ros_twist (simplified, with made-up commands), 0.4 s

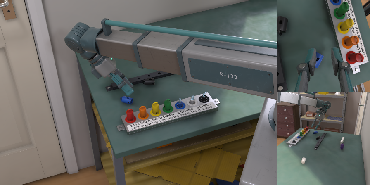R 588 -178 70, -61 -9 -78, -46 85 26, 29. Base. Camera 82 825 1059, 31 -67 -67, -92 -38 -5

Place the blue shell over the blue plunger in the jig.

twist: {linear: {x: 0.038, y: -0.004, z: -0.037}, angular: {x: -0.47, y: -0.03, z: -0.84}}
gripper: {position: 0.029}
cmd_vel: {linear: {x: 0.000, y: 0.000}, angular: {z: 0.000}}
